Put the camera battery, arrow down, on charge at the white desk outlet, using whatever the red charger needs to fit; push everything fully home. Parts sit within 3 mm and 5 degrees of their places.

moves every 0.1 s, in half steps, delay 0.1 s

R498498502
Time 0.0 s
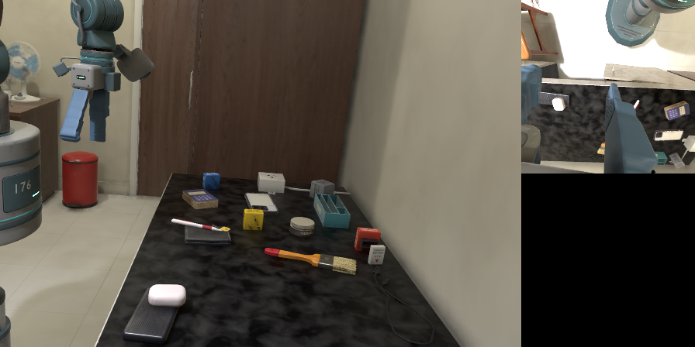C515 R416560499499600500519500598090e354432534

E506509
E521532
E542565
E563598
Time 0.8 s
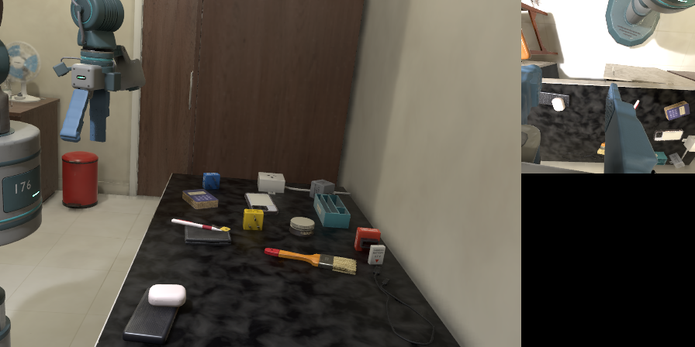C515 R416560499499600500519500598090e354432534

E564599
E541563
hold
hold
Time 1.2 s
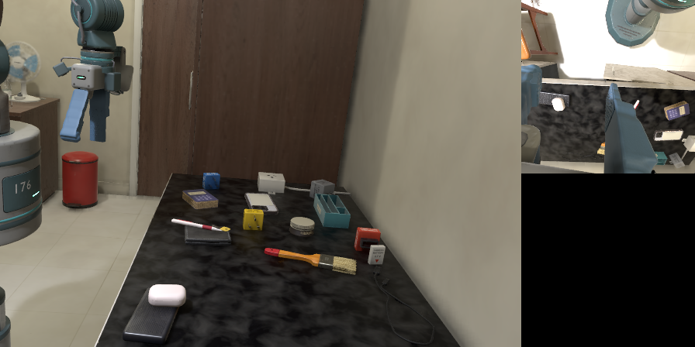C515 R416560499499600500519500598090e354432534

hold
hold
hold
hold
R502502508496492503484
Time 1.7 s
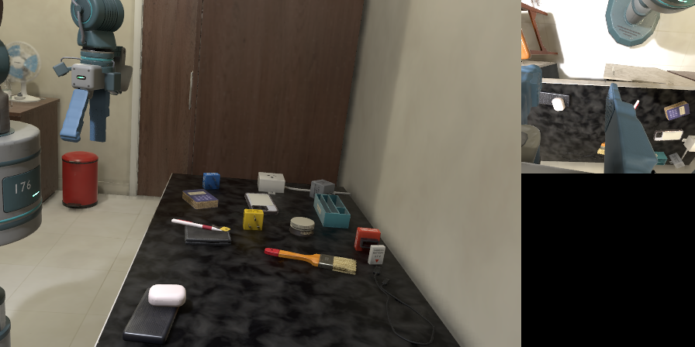C515 R416560499499600500519500598090e354432534

R503506518495482505500
R507510527493472507500
R510514531491468509500
R512518535489462513500
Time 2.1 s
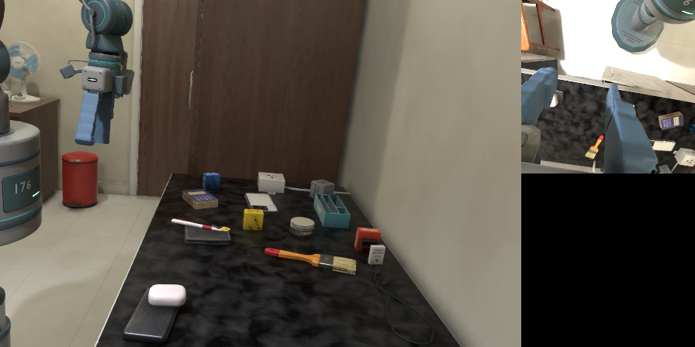C515 R417562503495600495504505600074e356433536

R514518540486458514500
R513518541485454513500
R514520541486454512500
R515520541487454511500
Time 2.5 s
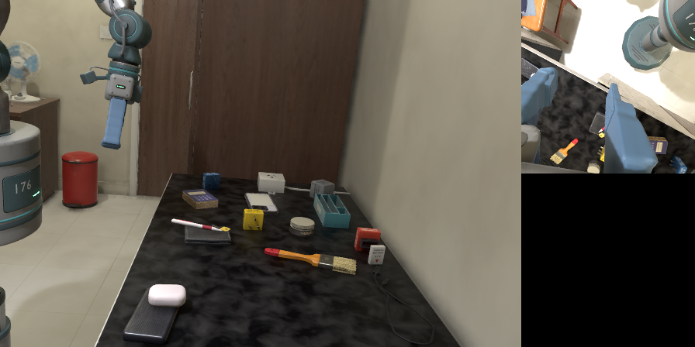C515 R421566511489598482471514595074e363435540

R516520541487454513500
R515518541486454512500
R517520541485454510500
R516520539485454512500
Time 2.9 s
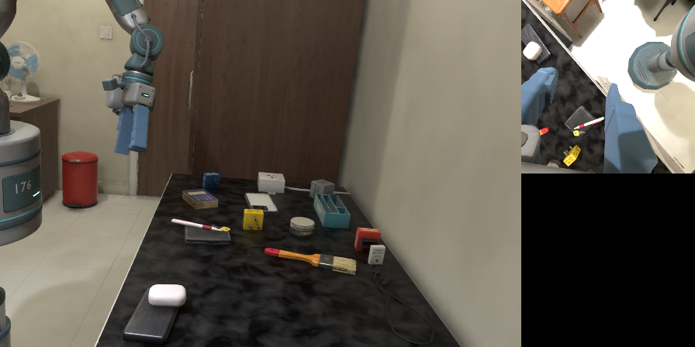C515 R425571520488594468439519577074e370437545

R515520537486458512500
R514518532489462509500
R512514527491468508500
R505508516495482504500
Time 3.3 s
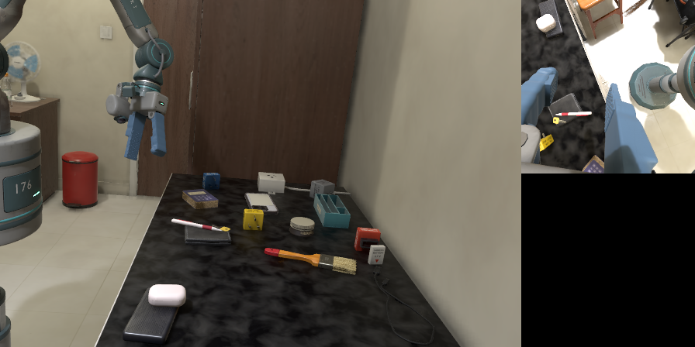C515 R429576527492589456417519553074e377441553

hold
hold
hold
hold
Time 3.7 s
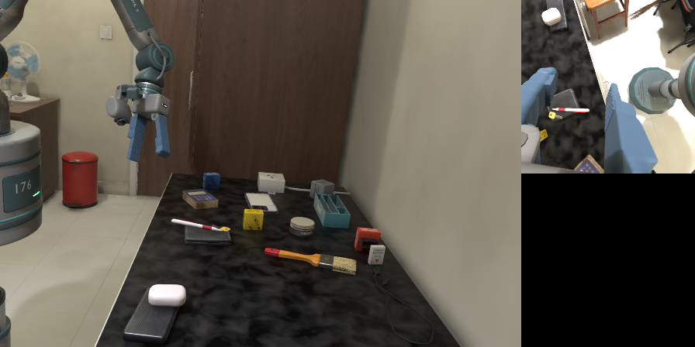C515 R429576529494589454415519549074e378442555

hold
R496496498
hold
R496496498
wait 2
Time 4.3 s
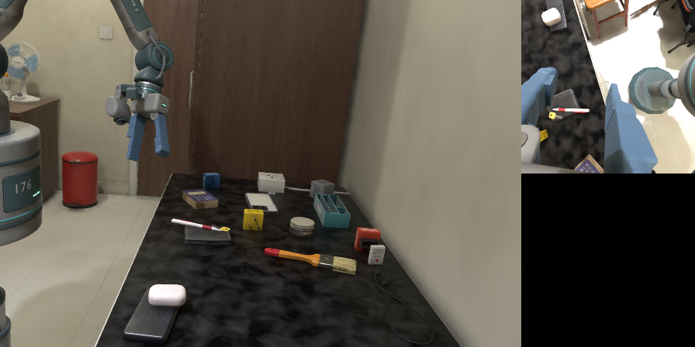C515 R429576529494589455415519549074e378441554

hold
B502506504
B505517510
B509530516
B512542522
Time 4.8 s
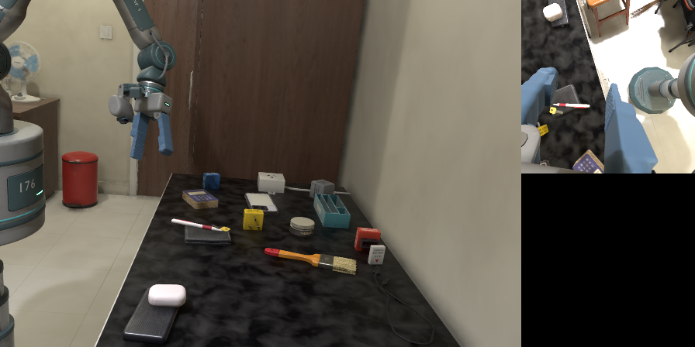C515 R432576534495589455414519547074e379441558

B515551528
B516557532
B517560534
B517562534
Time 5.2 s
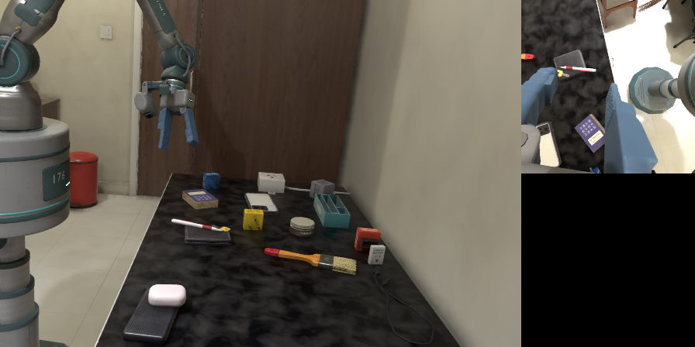C515 R443576566498589454410519540074e388441582

B517560533
B516556531
B514549527
B511539522
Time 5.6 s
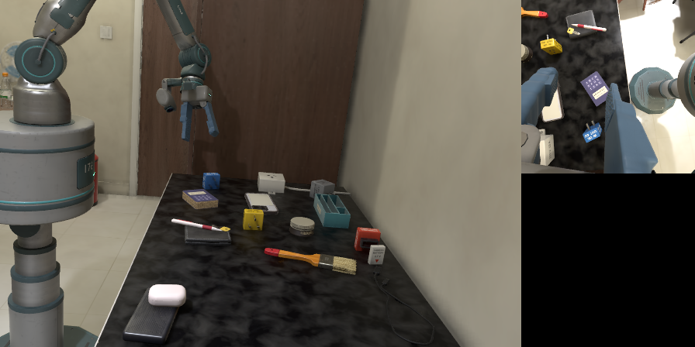C515 R452576601503589454407519531074e396441613

B508528516
B505516509
hold
hold
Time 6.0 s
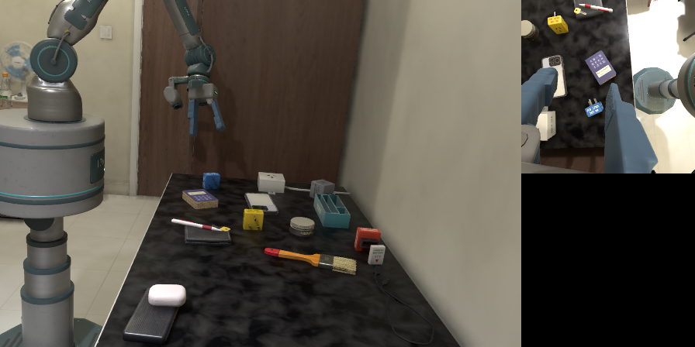C515 R455576617505589454406519527074e398441628

hold
R499498503
hold
hold
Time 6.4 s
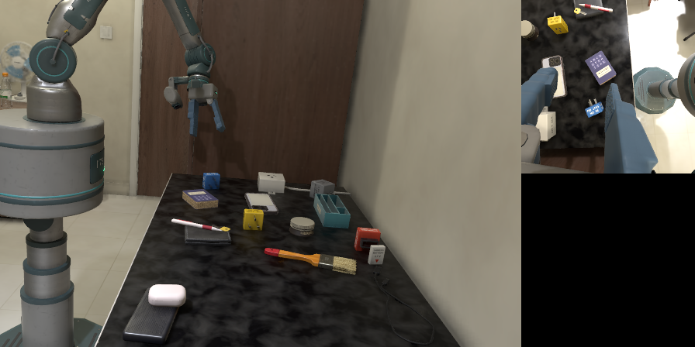C515 R455576616505589454406519527074e399441629

hold
R500512504496490501500
R504526511491480505500
R507540519488472508500
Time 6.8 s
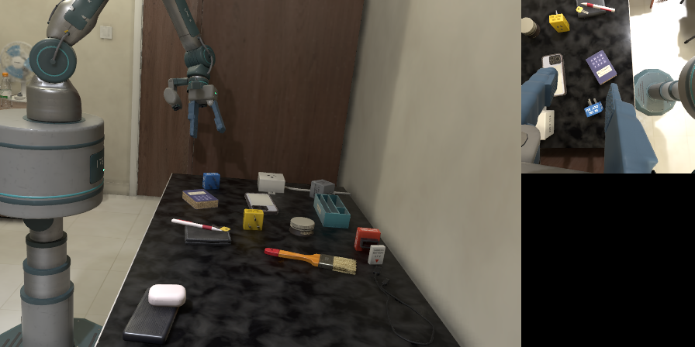C515 R455578617506588453404518522074e399442629

R508550521484466509500
R508560525482458510500
R509564529482454513500
R510560527483456511500
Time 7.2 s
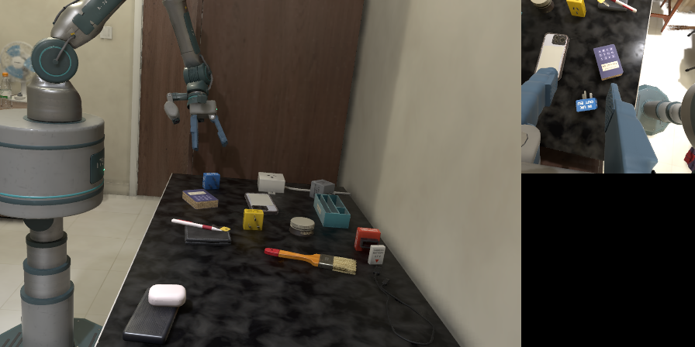C515 R458590622513583445401511493074e408450639

R509554522484462509500
R508542517487468508500
R505532514490476506500
R502516507497486503500
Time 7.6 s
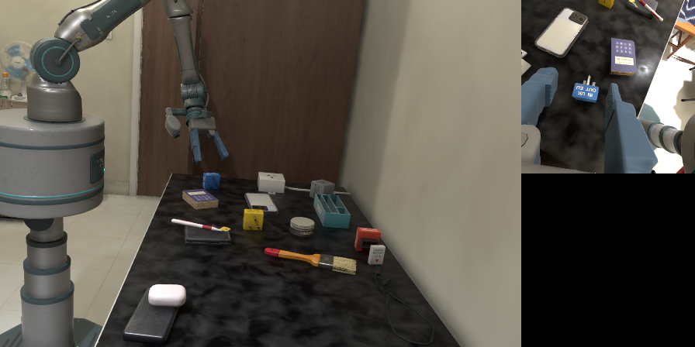C515 R460601627522577440406501466074e415461649

R499504502
R497498497500500500500
hold
hold
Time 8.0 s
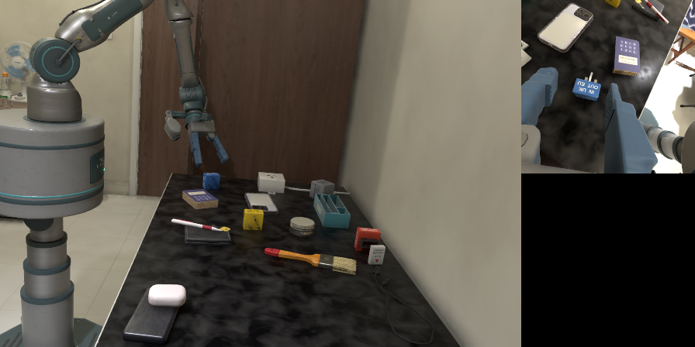C515 R460603628524577440407500463074e417463651

R504518500501498498500
R509540499
R509552499500496500500
R504552500
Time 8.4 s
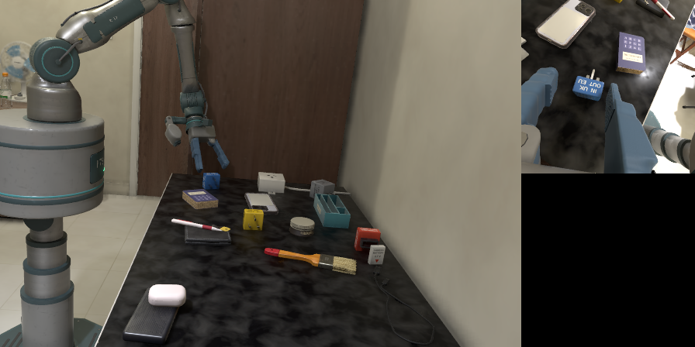C515 R462609628525576440408500462074e419467653

R501546498
R499534497
R498518499
hold
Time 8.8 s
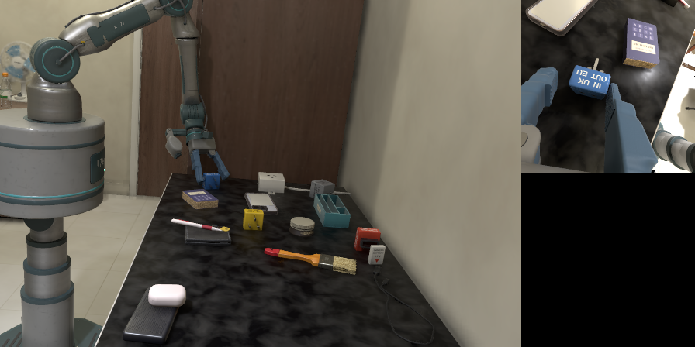C515 R462618628525576441408500461074e425476655

hold
hold
R501498498502500501460
R504498500502500501460
R504496500501500498460
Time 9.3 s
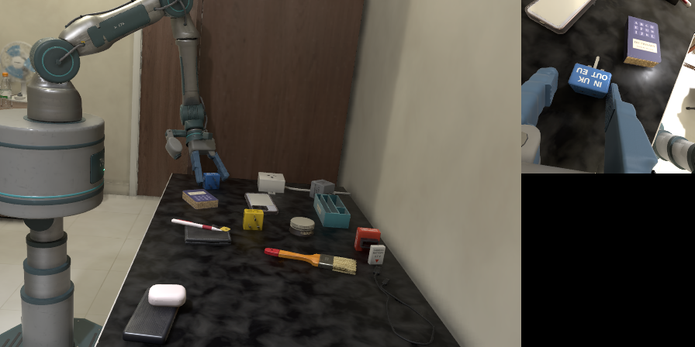C515 R462618628525577441408500460071e425476655

R500496500501500498460
R498498499500500500490
R499498497500500500490
R499498497500500500490
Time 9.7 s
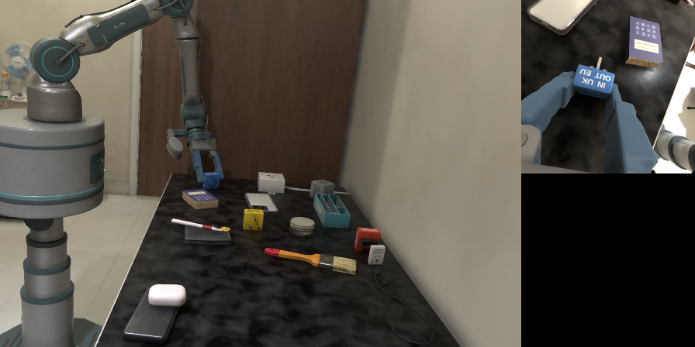C515 R463618628525577441408500461049e425476655

hold
hold
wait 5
R497478501506500501500
R498458506514502504500
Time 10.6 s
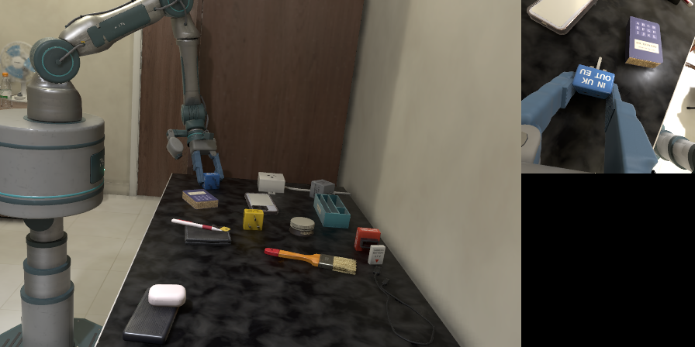C515 R463618628525577442408500461049e425476655

R505444509526506506500
R515440511533508509500
R531444514541508512500
R543454516543508510500
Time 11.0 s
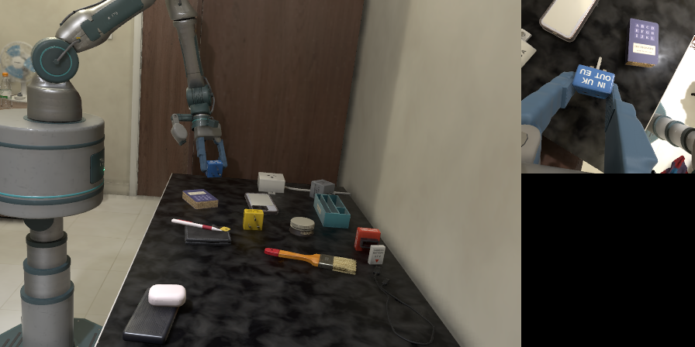C515 R465606631519588457406503465049e420463646

R550464515542508508500
R548470514539508509500
R546472514537508509500
R546474515537506509500
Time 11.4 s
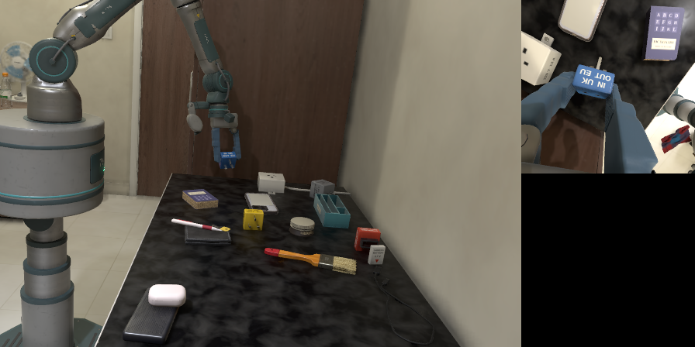C515 R476599634510598484404505472049e418456632

R552476516539506509500
R558476517543508509500
R563474520549510512500
R567472521551510512500
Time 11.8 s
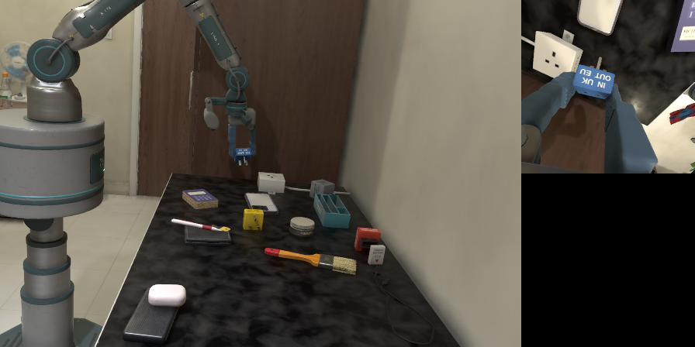C515 R488595637503599513402506479049e422458623

R569474522553510511500
R567478523553510512500
R561486522553510511500
R553494522551510511500
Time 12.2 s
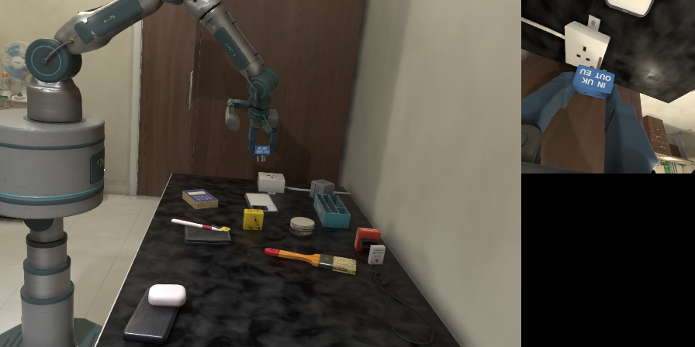C515 R503590642497588548401503488049e431469613

R540510519545508510500
R526524517537508508500
R511534515528506506500
R499534512518504505500
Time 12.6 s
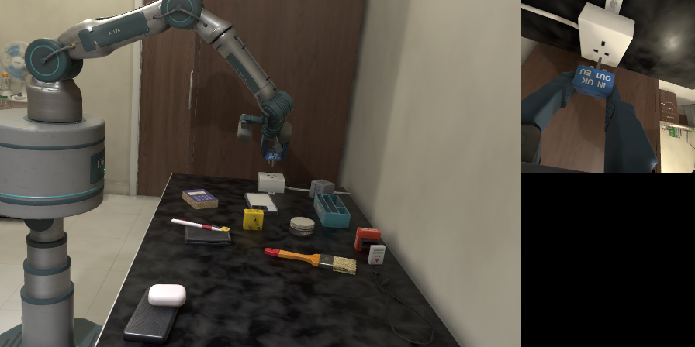C515 R512593646495569572400499495049e441485606

R494522508
hold
hold
hold
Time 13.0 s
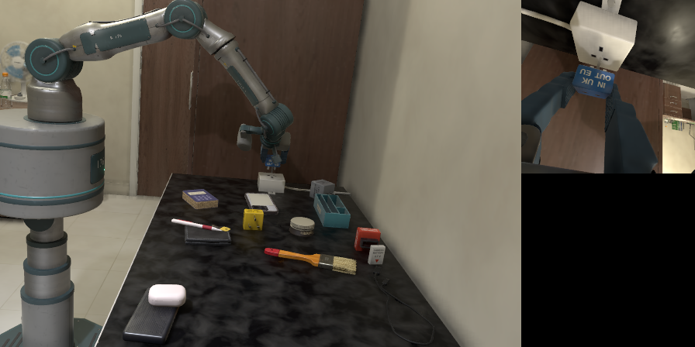C515 R511597647495565576400497496049e444491604

hold
hold
R498498502
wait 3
R500506500502500500500
R502514498502498500500
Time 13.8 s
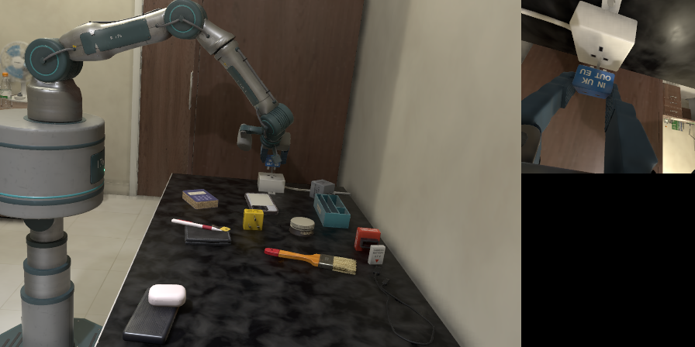C515 R511597647495565576400497496049e444491604

R502516498
R498510500
R498506500
R498506500
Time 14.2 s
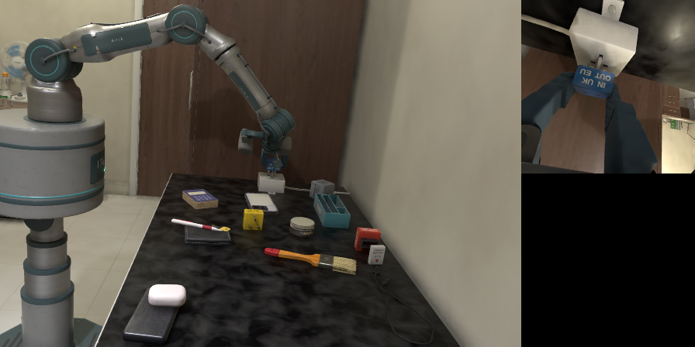C515 R512600647494564577400497495049e445495604

R498508500
R498508500
hold
R496500500
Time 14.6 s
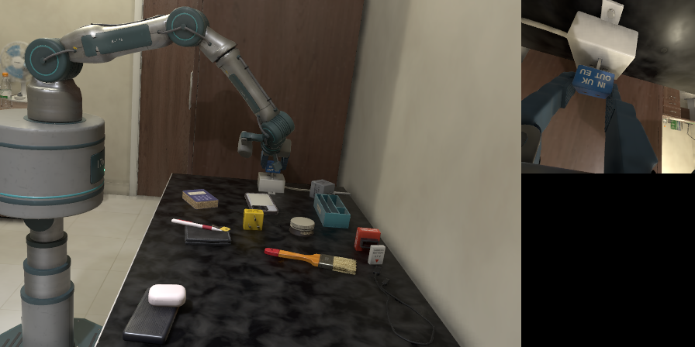C515 R512602647494564577400497495049e446496604

hold
hold
R498508500
R496516500
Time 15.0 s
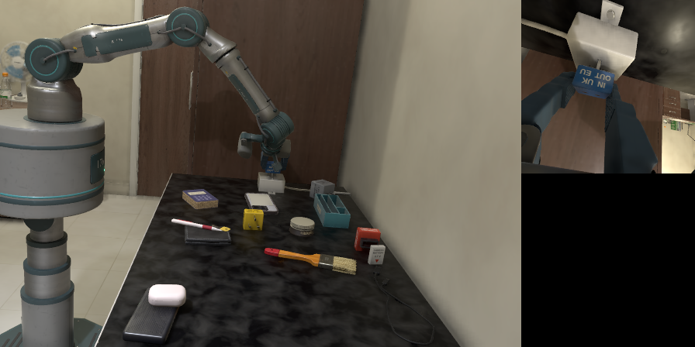C515 R512603647494564577400498495049e446496604

R496522500
R496522500498500502500
R494526500498500504500
R492530500498500506500
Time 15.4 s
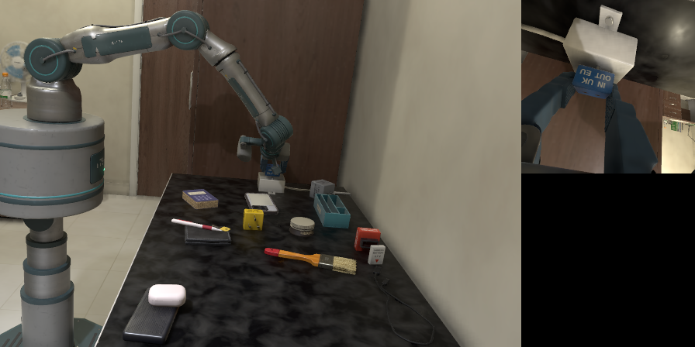C515 R512605647495564577400498495049e446499604

R490536502496500508500
R490536502
R488538502
hold
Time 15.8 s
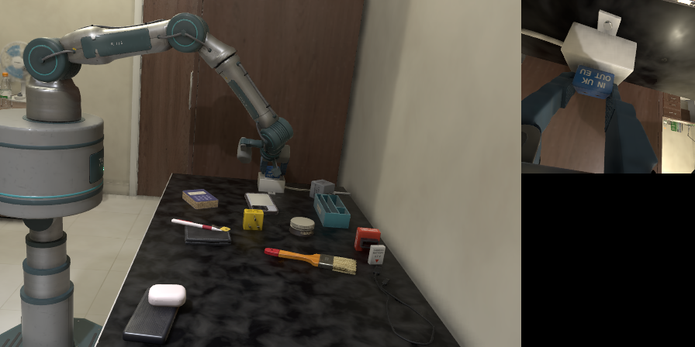C515 R512607647495564576400498495049e447501604

hold
R490522502
R494510502502502506500
R494500502
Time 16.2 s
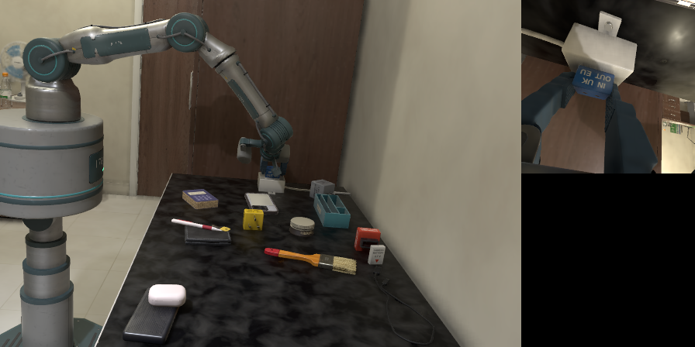C515 R512607647495565576400499494049e447500604

R496494502502502504500
hold
R496492500
R496492500504500504500
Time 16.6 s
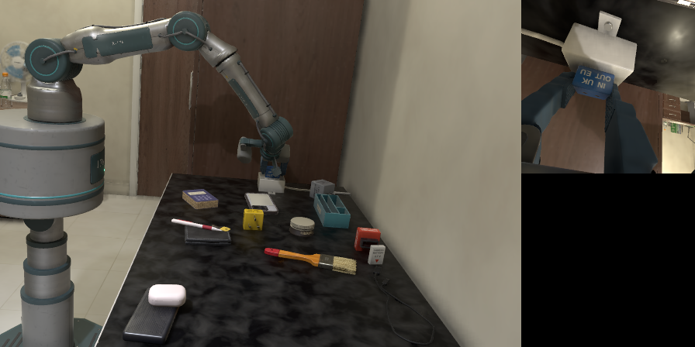C515 R512607647495565576400498495049e446499604

hold
hold
R496496500500500500500
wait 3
R496496500500500500531
hold
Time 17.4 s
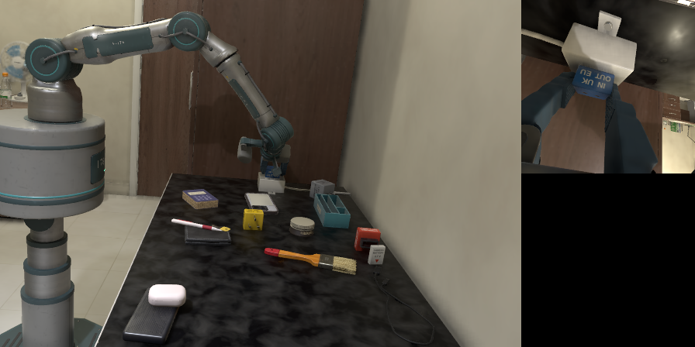C515 R512607647494565576400498495049e446499604

R496494502502500502500
hold
R498498500
hold
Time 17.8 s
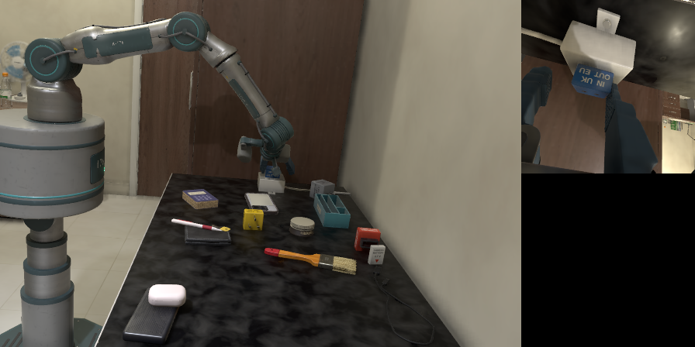C515 R512606647494564576400497495080e447499604

hold
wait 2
R496486492498500498500
R494470480496500498500
R493452466490496496500
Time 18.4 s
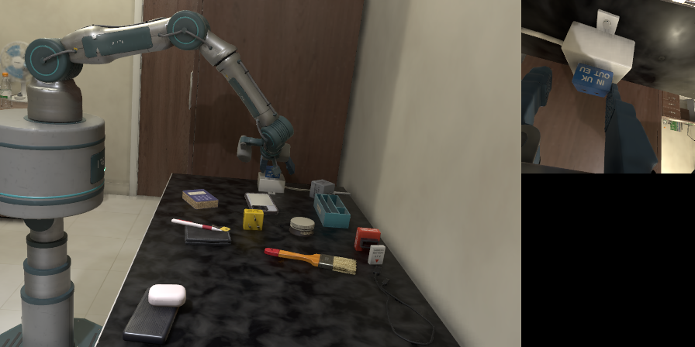C515 R512605645494565576400497495080e446498604

R495442458482492492500
R504430460472490489500
R511424465463488485500
R523428476458484483500
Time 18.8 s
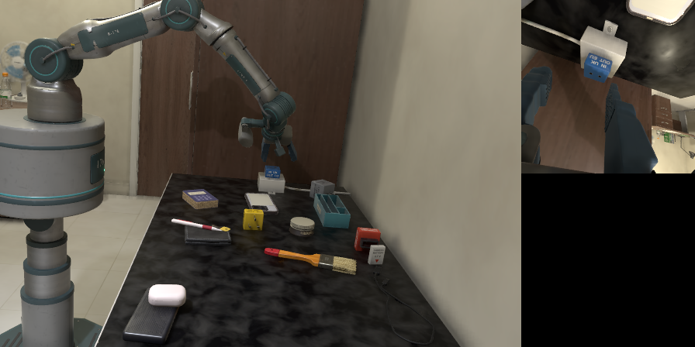C515 R512592637495576565401503489080e441486603

R534438489454482483500
R547454499453484482500
R555466503453484480500
R560482502454484481500
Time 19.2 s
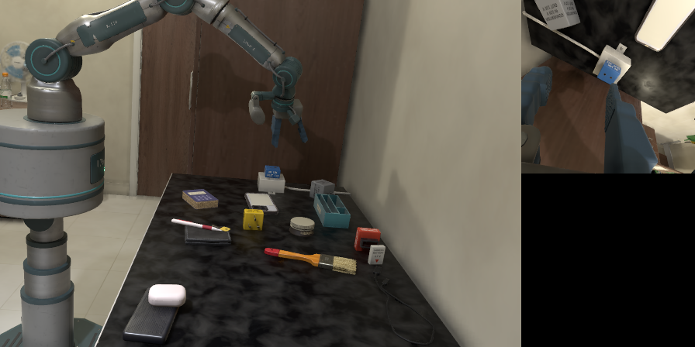C515 R521581634500593536404510475080e436475611

R565496502454484481500
R559514502454484479500
R551530501454484480500
R542542498452484480500
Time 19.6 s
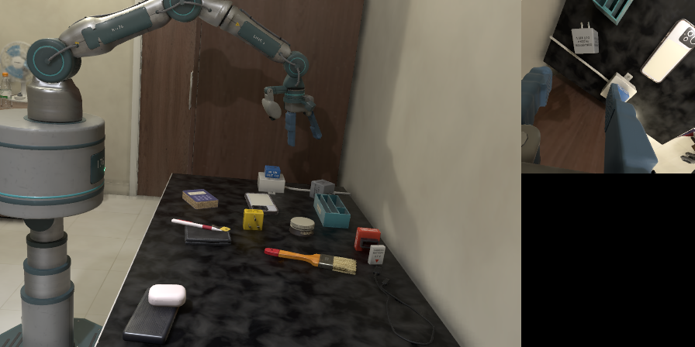C515 R534581634511599504409511460080e438480621

R537550497453484478500
R530556497454484479500
R526560498454484480500
R522558499458484480500
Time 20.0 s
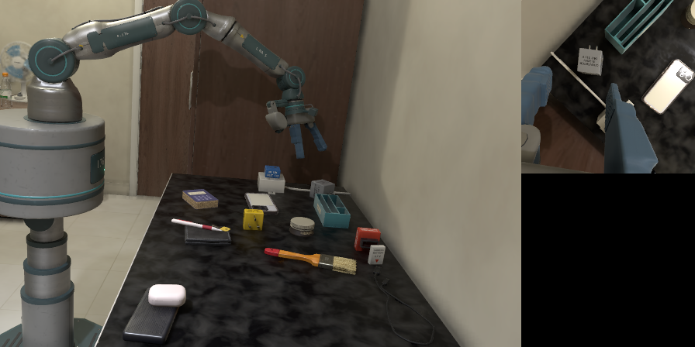C515 R542592633525593473416507446080e441488632

R517552499463486484500
R514544497469488486500
R511534498475492490500
R505520496485494493500
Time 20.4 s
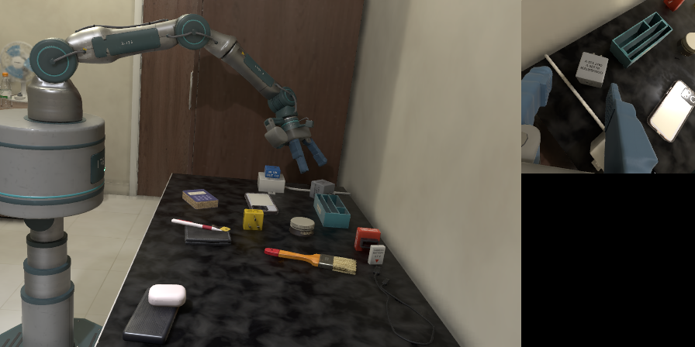C515 R546602633539580454422501437080e443499640

hold
hold
hold
hold
hold
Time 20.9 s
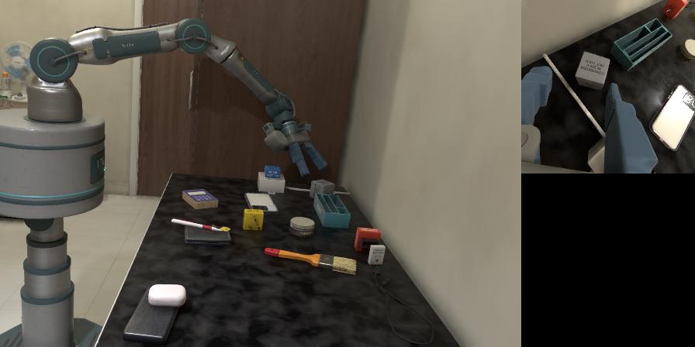C515 R547604633541577452424500435080e443502642

R497498497
R497498495
hold
hold
hold
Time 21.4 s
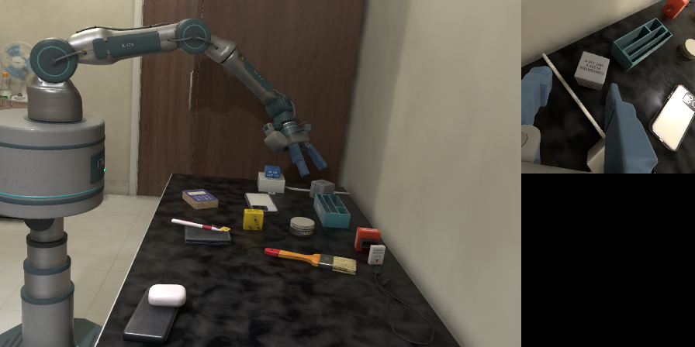C515 R547604633541577452424500435080e443502641

R512514486
R525532474500500497500
R531546463
R530544465
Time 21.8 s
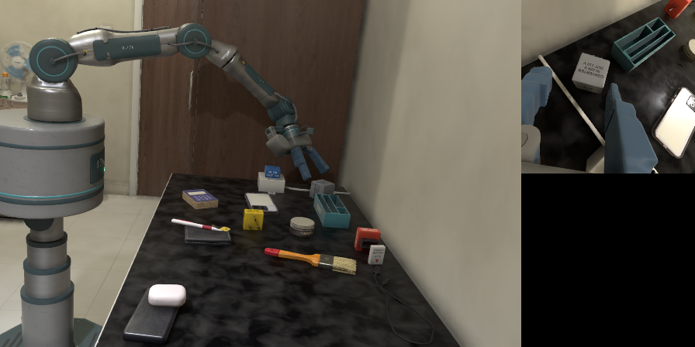C515 R550608630541577451424500436080e445507640

R523538470498500499500
R515530479
R507514488
hold
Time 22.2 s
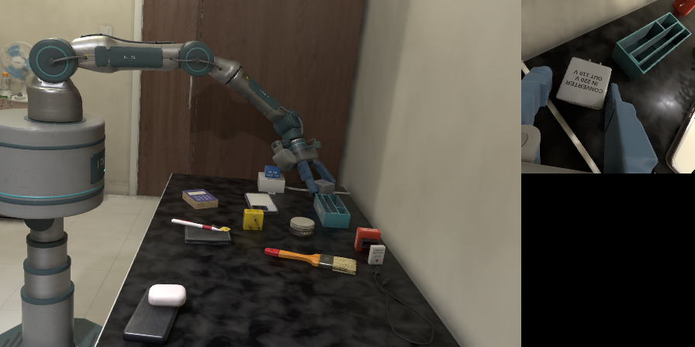C515 R555617624541577451423500436080e448520637

R497496497
hold
R498498499500500500460
R502496501500500500460
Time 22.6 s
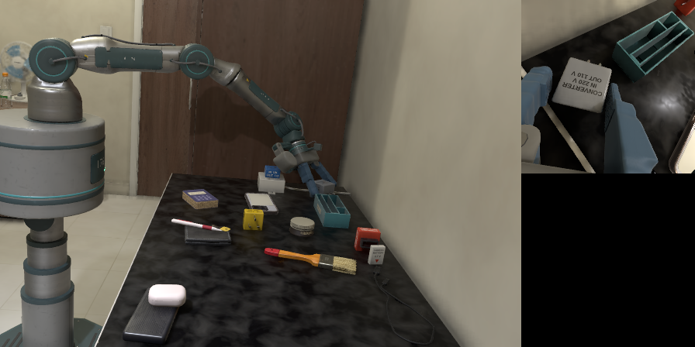C515 R556618624542576451424500436080e448521637

R502496504500500500460
R500496503
R497498500501500498460
R498498499501500498490
